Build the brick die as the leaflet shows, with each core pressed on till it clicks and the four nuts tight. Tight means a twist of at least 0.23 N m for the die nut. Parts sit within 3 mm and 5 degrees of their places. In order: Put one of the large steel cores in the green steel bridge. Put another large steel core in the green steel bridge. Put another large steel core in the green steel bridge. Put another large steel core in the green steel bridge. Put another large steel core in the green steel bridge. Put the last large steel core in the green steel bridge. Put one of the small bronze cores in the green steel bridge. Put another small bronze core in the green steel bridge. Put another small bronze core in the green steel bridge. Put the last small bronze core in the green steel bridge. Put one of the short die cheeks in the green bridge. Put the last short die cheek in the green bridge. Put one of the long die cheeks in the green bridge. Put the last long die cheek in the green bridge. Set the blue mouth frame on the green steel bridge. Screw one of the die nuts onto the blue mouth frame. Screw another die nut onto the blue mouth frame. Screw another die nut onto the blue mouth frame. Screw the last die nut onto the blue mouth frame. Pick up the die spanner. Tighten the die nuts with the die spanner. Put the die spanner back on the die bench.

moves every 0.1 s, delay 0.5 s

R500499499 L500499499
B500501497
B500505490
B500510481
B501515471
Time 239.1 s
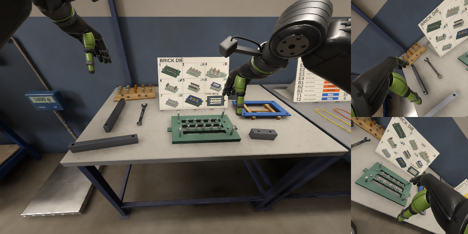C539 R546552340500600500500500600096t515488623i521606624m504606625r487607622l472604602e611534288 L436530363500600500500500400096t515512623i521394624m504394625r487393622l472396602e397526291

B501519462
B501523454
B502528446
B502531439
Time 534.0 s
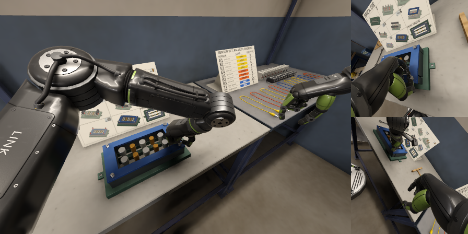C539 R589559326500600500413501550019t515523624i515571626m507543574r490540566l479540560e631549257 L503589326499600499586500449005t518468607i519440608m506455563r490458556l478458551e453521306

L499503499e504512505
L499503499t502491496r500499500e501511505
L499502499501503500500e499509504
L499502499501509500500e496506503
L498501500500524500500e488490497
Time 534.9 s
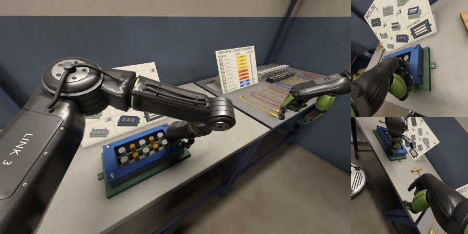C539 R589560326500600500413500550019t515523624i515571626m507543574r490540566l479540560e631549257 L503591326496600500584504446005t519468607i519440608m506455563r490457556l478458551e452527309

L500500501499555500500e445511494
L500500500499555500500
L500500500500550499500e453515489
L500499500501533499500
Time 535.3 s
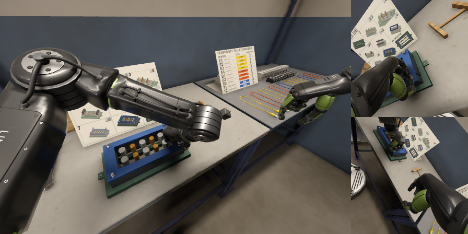C538 R589560326500600500413500550019t515523624i515571626m507543574r490540566l479540560e631549257 L503592327496600502537503407005t519468606i519441608m506455563r490457556l478458551e437523307

hold
hold
L500499499499500499500
hold
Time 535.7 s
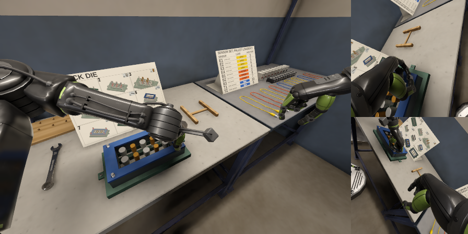C539 R590559326500600500413500550019t515523624i515571626m507543574r490540566l479540560e631549257 L504592327499600503457502410005t519468606i519441607m506455563r490457556l478458551e415528304

hold
L504499495498499501500t500493497i500507496
L509499492496499501500t500497499i500503499
L513499494496497500500t501501500i501499500
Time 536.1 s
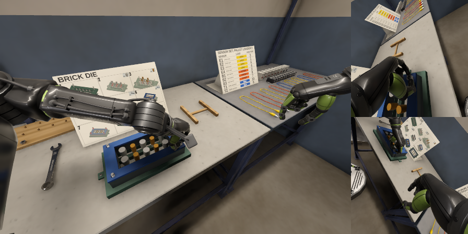C539 R590559326500600500413500550019t515523624i515571626m507543574r490540566l479540560e631549257 L504592327500600504440503420005t520468606i519441608m506455563r490457556l478458551e413529303

L512499499499493500500t501503500i500497500
L499499507500492501500t500506501i500493501m500501503r500501502l500501501
L487499512500492500500t499504500i499495500m500501507r500500504l501503503
L480500513500491499500i499497500m500502507r500501504l500501504
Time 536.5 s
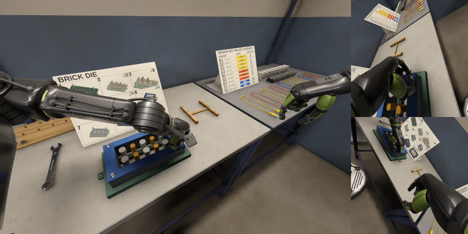C539 R590559326500600500413501550019t515523624i515571626m507543574r490540566l479540560e632549257 L505592326500600502441501420005t518468607i518440608m506455563r490457556l478458551e415529303

L478500511500491500500t496500499m500500506l501501503
L479500501500491500500m500500503r500500502
L487500487500492500500t495497498r500500502l501500502e497493496
L502499482500492501500t499499500m500500502l500500502
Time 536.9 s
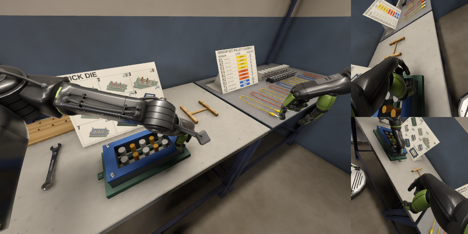C539 R590559326500600500413500550019t515523624i515571626m507543574r490540566l479540560e631549257 L506592328499600499448499415010t520471607i519436608m506456564r490458557l478459551e417528304

L514498484500492501500r500500502
L519499487500492500500m500500502r500500502l500500502
L520500490500493500500
L515500503500493500500i501505498r500501501l501500502
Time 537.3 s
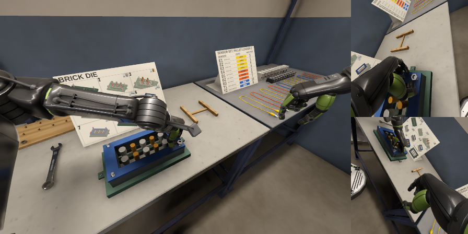C539 R589559326501600500413501550019t515523624i515571626m507543574r490540566l479540560e631549257 L499592329500600499460499408012t518472606i518435608m506456571r490458561l479460555e413528302

L506499516500492500500r500501501
L493499517500492500500
L483499511500492499500r500501501e492498497
L478499506501492499500
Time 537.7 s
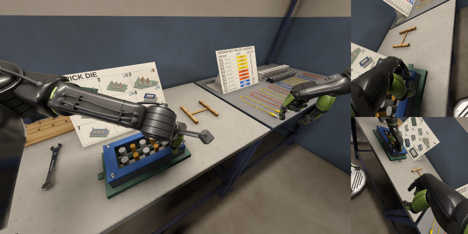C539 R590560326500600500413501550019t515523624i515571626m507543574r490540566l479540560e631549256 L505592323500600499471499404013t517472606i517431609m506457573r490458564l478460557e424525305

L476499504501491500500r500501501
L482499495500491501500t496497498i500500501
L494500483500492500500t498497498
L508500483500492500500t500499499
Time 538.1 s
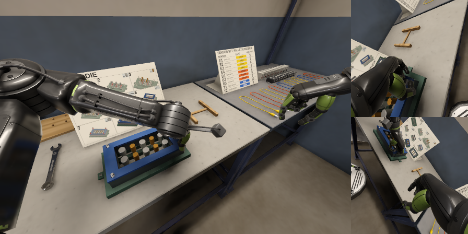C539 R589560326500600500413501550019t515523624i515571626m507543574r490540566l479540560e631549257 L506592328500600499483499402012t519473607i518435607m506457574r490459565l479461559e425526306

L518499490500492500500
L522499495500492501500e533495505
L521499498500492500500t500501501e531496503
L512499508500492500500i501505498
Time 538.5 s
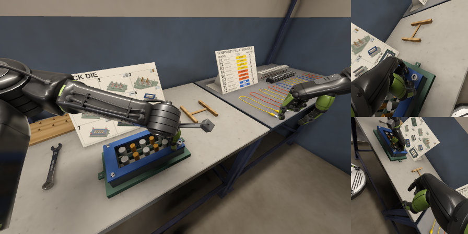C539 R589559326501600500413501550019t515523624i515571626m507543574r490540566l479540560e631549257 L499592327500600499496499400011t517472606i518435608m506457574r490460566l479461559e424525305

L499499518500492500500
L487500514500493500500i500500499
L479500504500492500500
L476499497500492500500
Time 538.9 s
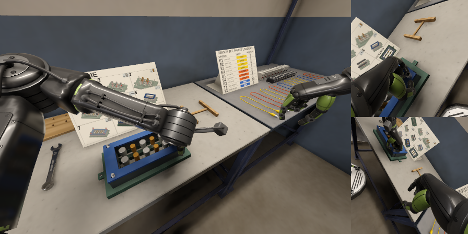C539 R590560326500600500413501550019t515523624i515571626m507543574r490540566l479540560e631549257 L506592324499600499508499400012t517471606i517432609m506457574r490460566l479461559e436523307

L477499496501492500500
L486499489501491500500t496496498
L501499481500492500500t498497498e516492499
L514499487500492500500t500499499
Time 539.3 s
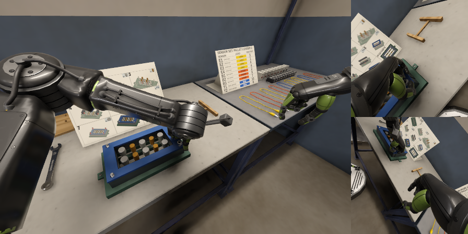C539 R589559326500600500413501550019t515523624i515571626m507543574r490540566l479540560e631549257 L505592329500600499520499402012t519473607i518435607m506457574r490460566l479461559e435524307

L520499497500492500500
L521500504499492500500
L520500507499492500500
L508499512500493500500i501505499
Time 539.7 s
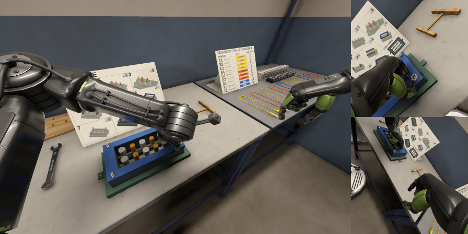C539 R589559326501600500413501550019t515523624i515571626m507543574r490540566l479540560e631549257 L499592325500600500533500406011t517472607i518435607m506457574r490460566l479461559e435522306

L492499517501493500500
L482499509500492500500
L478499497500491500500i500499500
L479499489501492500500
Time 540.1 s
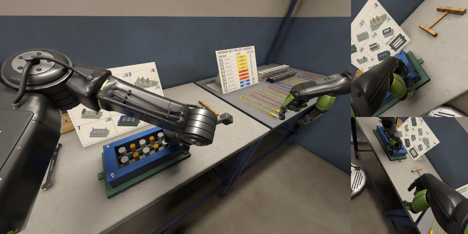C539 R590560326500600500413501550019t515523624i515571626m507543574r490540566l479540560e631549257 L507592325499600499544499410012t517471606i517431608m506457574r490460566l479461559e446523308

L480499487500492500500t497498500
L490500485500492500500
L506500484500492500500t497498499e519497499
L517499492500492500500t500499499
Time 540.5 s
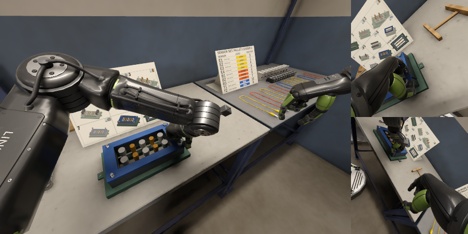C539 R589559326500600500413501550019t515523624i515571626m507543574r490540566l479540560e631549257 L504592329500600499555499416012t519473606i518435608m506457574r490460566l479461559e443524308

L520498505500492500500
L519499512500492500500t501500500e522511503
L515500513500492500500i500504499
L501500514500492500500
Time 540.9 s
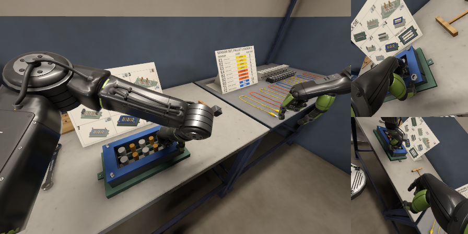C539 R589559326501600500413501550019t515523624i515571626m507543574r490540566l479540560e631549257 L499593324500600499565500424012t517472607i518434608m506457574r490460566l479461559e445523308

L486499514500492500500
L480499502500492499500e489494499
L481499489501492499500e493486495
L486498481501492500500e499482492
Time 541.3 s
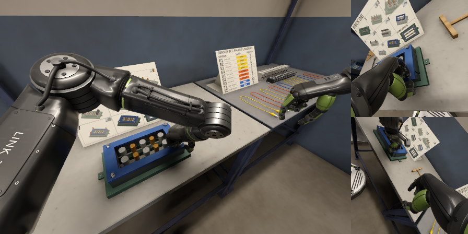C539 R590559326500600500413501550019t515523624i515571626m507543574r490540566l479540560e631549257 L507592326499600499574500433012t517471606i517431608m506457574r490460566l479461559e454526308

L488499479500493501500e502483492
L491499486500496500500t497496498e501489495
hold
hold
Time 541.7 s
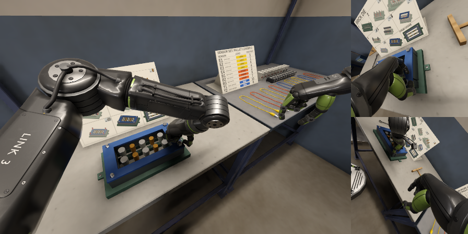C539 R589559326500600500413501550019t515523624i515571626m507543574r490540566l479540560e631549257 L503593329500600499582499442012t519473607i517435608m506457574r490460566l479461559e450524308

Lt500500501
hold
hold
L499499498
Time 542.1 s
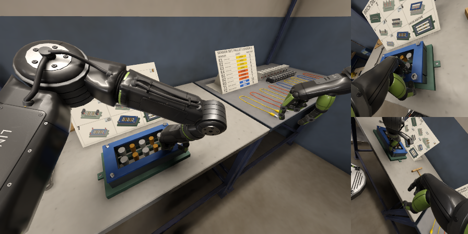C538 R589559326500600500413500550019t515523624i515571626m507543574r490540566l479540560e631549257 L499593323500600500586500449011t517472606i517435608m506457574r490460566l479461559e450519306

L499499498
hold
hold
L507498495e508507502
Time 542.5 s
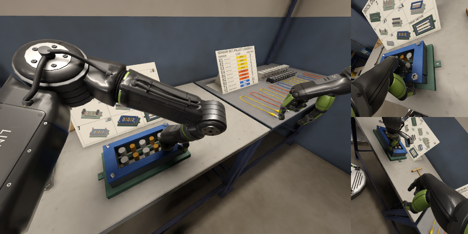C539 R589560326500600500413500550019t515523624i515571626m507543574r490540566l479540560e631549257 L499593323500600500586500449010t517471607i517435608m506457574r490460566l479461559e450519305

L514497493499499500500e512514505
L515499501e512518507
L513499511500500500500e511519507
L512500516i500499500e510519506
L512500517i500504499e511513503
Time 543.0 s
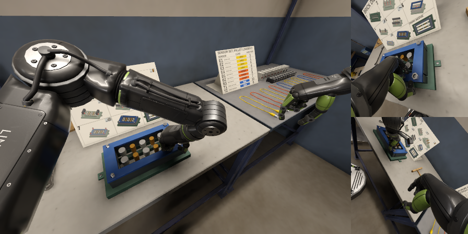C539 R589560326500600500413501550019t515523624i515571626m507543574r490540566l479540560e631549257 L500593322500600500586500449011t517471607i517435608m506457574r490460566l479461559e451520306

L501500515i501506498
L486499511i501504499
L480499499i500501500e484491499
L482499487i500499500e489483495
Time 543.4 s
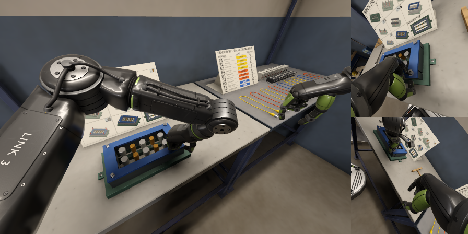C538 R589559326500600500413501550019t515523624i515571626m507543574r490540566l479540560e631549257 L506592325499600499587500450013t517471607i517430609m506457574r490460566l479461559e455528309

L485498483e492481493
L487499481t497498498e494488495
L497499483e503496498
L511499487t498498498e514507502
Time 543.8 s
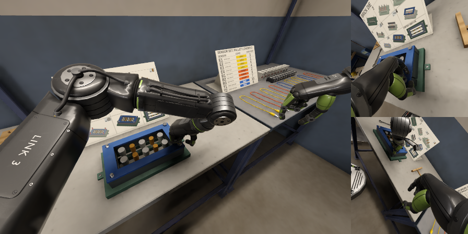C539 R589559326500600500413500550019t515523624i515571626m507543574r490540566l479540560e630549257 L504592330499600499586500450010t517471607i518435607m506457574r490460566l479461559e451527309

L517500499t500499500e517516505
L516500511t501500500e513519506
L514500516e511520506
L512499516
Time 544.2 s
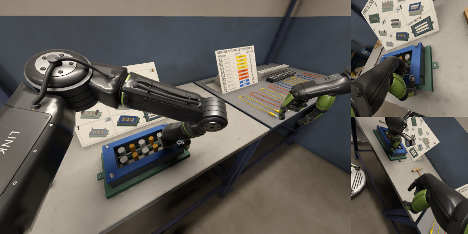C539 R589559326500600500413500550019t515523624i515571626m507543574r490540566l479540560e630549257 L499592323499600499586500450012t518472607i518434608m506457574r490460566l479461559e449522307

L500500514i501506498
L485499511i501504499
L480499500i500501500e484491499
L482499488e489483495
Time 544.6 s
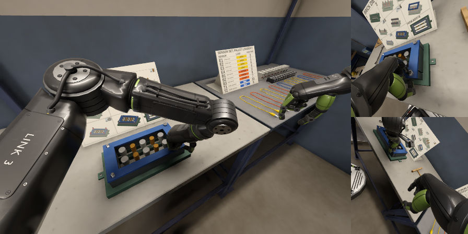C539 R589559326500600500413501550019t515523624i515571626m507543574r490540566l479540560e631549257 L506592325499600499587500450013t517471606i517429609m506457574r490460566l479461559e455529310

L485498482e492481493
L487499480t495499500e495482493
L496500480t494497499
L510499486t494497499e514504501
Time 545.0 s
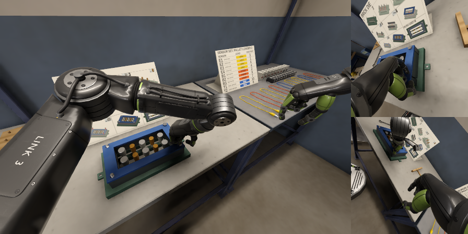C539 R589560326500600500413500550019t515523624i515571626m507543574r490540566l479540560e631549257 L504592330499600499586500450011t518472606i518435607m506457574r490460566l479461559e451529310

L517500499t498499500e516516505
L516500512e513519506
L514500516t501500500e511518505
L512499517e511513503
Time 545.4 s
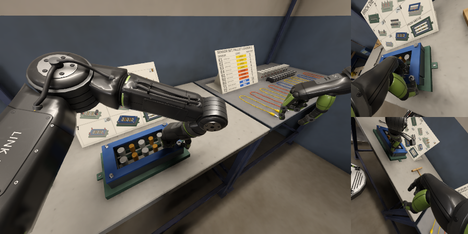C539 R589560326500600500413500550019t515523624i515571626m507543574r490540566l479540560e630549257 L499592323499600499587500450012t519473607i518435607m506457574r490460566l479461559e449522307

L500500514i501506498
L486499510
L480499499i500501500e485491499
L482498488i500499500e489483495
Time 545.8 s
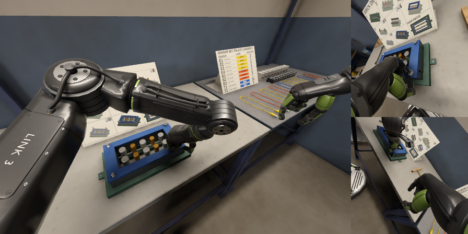C539 R589560326500600500413501550019t515523624i515571626m507543574r490540566l479540560e631549257 L506592325499600499587500450013t516471607i517430609m506457574r490460566l479461559e455529310

L485498483e493480493
L487499482e495482493
L497499483t496497498e505490495
L511499487e515504500
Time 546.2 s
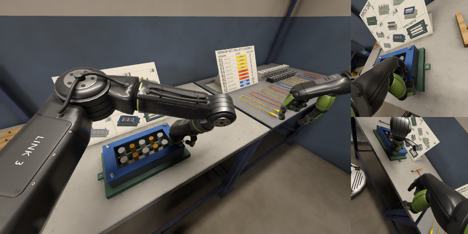C539 R589560326500600500413500550019t515523624i515571626m507543574r490540566l479540560e631549257 L504593330499600499586500450011t517471606i518435607m506457574r490460566l479461559e451529310

L518499499e517515505
L516500511t501500500e513519506
L513500516e512518505
L512500517i501505499e511513503
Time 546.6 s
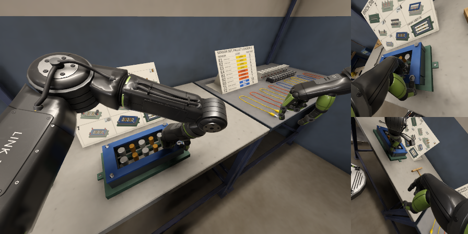C539 R589560326500600500413500550019t515523624i515571626m507543574r490540566l479540560e630549257 L499593323499600499586500450012t518472607i518434607m506457574r490460566l479461559e449522307

L500500514
L485499510i501504499
L480498499i500501500e484491499
L482498488e489484495
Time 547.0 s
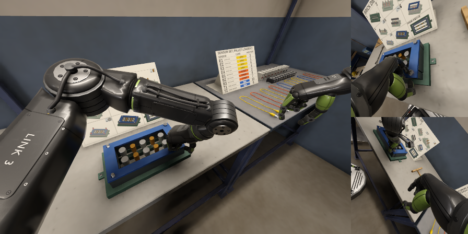C538 R590559326500600500413501550019t515523624i515571626m507543574r490540566l479540560e631549257 L506592325499600499587500450013t517471606i517430609m506457574r490460566l479461559e455529310

L485499483i500499500e493481493
L487500482t497498499i500499500e495482493
L497499483t495497498
L511499487t497498499e515503500
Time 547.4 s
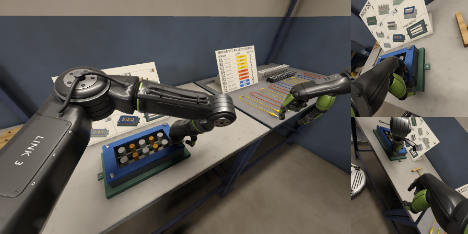C539 R589560326500600500413500550019t515523624i515571626m507543574r490540566l479540560e631549257 L504593330499600499586500450010t518471606i518435607m506457574r490460566l479461559e451529310

L517499499t499500500e518508502
L516499511
L514500515
L512500516t501500500
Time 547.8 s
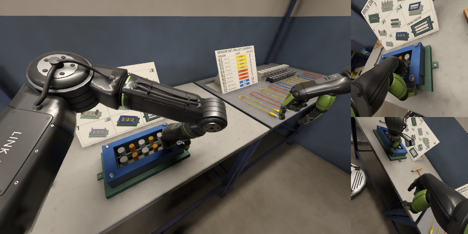C539 R589559326500600500413500550019t515523624i515571626m507543574r490540566l479540560e630549257 L499593323499600499586500450012t518472607i518434608m506457574r490460566l479461559e449522307

L500500515i501506498
L485499511i500504499
L479499499i500501500
L483498487e489488496
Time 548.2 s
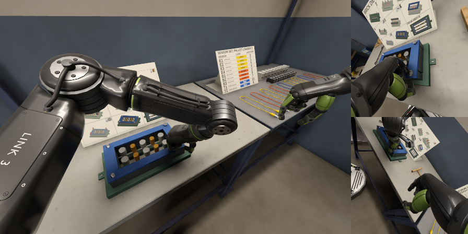C539 R589560326500600500413501550019t515523624i515571626m507543574r490540566l479540560e631549257 L506593325499600499587500450014t517472606i517429609m506457574r490460566l479461559e456525308

L488498481e495482492
L489499479t497498499e496487494
L491499486
hold
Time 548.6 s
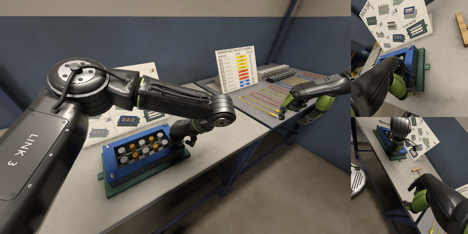C539 R589560326500600500413500550019t515523624i515571626m507543574r490540566l479540560e631549257 L504593330499600499587500450011t517471606i518435607m506457574r490460566l479461559e452526308

hold
hold
hold
hold
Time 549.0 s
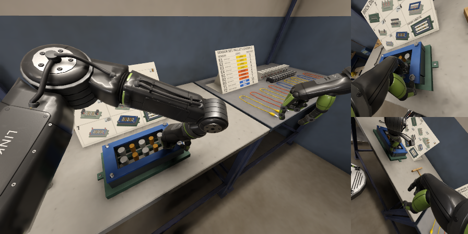C539 R589559326500600500413500550019t515523624i515571626m507543574r490540566l479540560e631549257 L499593323499600499586500450011t518472607i518435608m506457574r490460566l479461559e449520306

L506499495e507507503
L513500493e511515506
L515500501e513519507
L513500511e511518506
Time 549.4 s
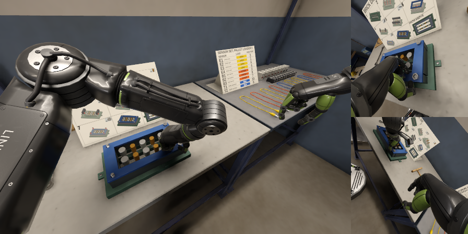C539 R589559326500600500413501550019t515523624i515571626m507543574r490540566l479540560e631549257 L499593323499600499586500450011t517472606i518435608m506457574r490460566l479461559e450520306

L512499516e512515504
L512499518e511513503
L501500515i501506498
L486500510
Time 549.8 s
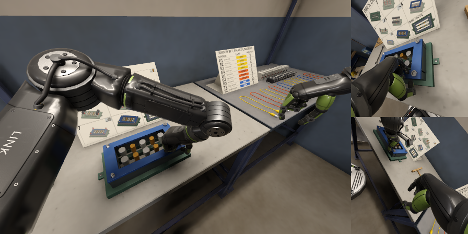C539 R589559326500600500413501550019t515523624i515571626m507543574r490540566l479540560e631549257 L503593321499600499586500450011t517472606i518435608m506457574r490460566l479461559e454525308

L479499499i500501500e484491499
L482498488i500499500e489483495
L485498483e493481493
L487499481e496482493
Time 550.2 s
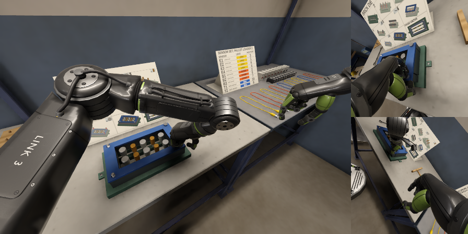C539 R590560326500600500413501550019t515523624i515571626m507543574r490540566l479540560e631549257 L508593328500600498587500450012t517472606i517434608m506457574r490460566l479461559e456530310

L497499483t496497498
L511499487e515504500
L517500499e517515504
L516500511e513519506
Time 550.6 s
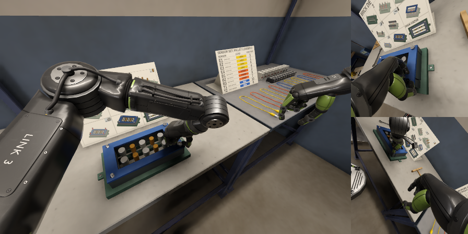C539 R589560326500600500413501550019t515523624i515571626m507543574r490540566l479540560e631549257 L502593327500600499586499449013t521474608i518435608m506457574r490460566l479461559e450525308

L514499516e512515504
L512499516e511512503
L500500514t501500501i501506499e500508503
L485500511e487501502
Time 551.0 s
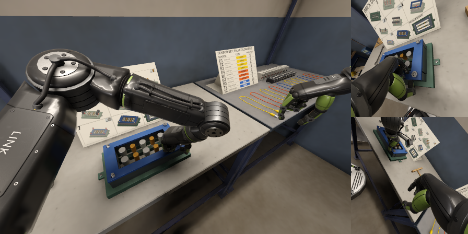C539 R589559326501600500413501550019t515523624i515571626m507543574r490540566l479540560e631549257 L503593321499600499586500450011t517471606i518434607m506457574r490460566l479461559e454525308

L480499500i500501500e484492499
L483498488e489483495
L485499482e492482494
L486499481t497498499e493488496
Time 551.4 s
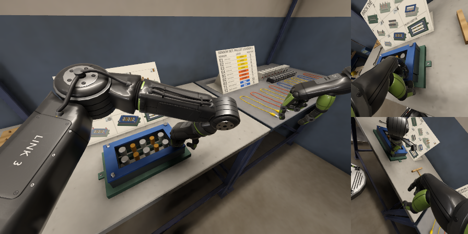C539 R590559326500600500413501550019t515523624i515571626m507543574r490540566l479540560e631549257 L508593328500600499587500450011t517471606i517433608m506457574r490460566l479461559e456530310

L497500483500500501500t495497498i500499500e503496498
L512500488e515506501
L518499499e517515504
L516499510e513515504
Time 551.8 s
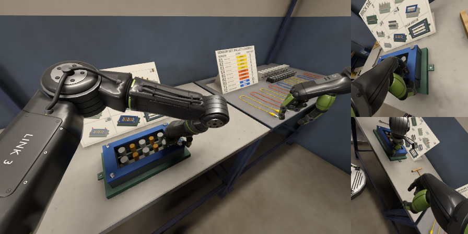C539 R589559326500600500413501550019t515523624i515571626m507543574r490540566l479540560e631549257 L501593327500600499586499449013t521474608i518435608m506457574r490460566l479461559e450524308

L513500515t501500500e511514504
L512500517i501504499e509515504
L500501515i501507498e499511504
L486500511
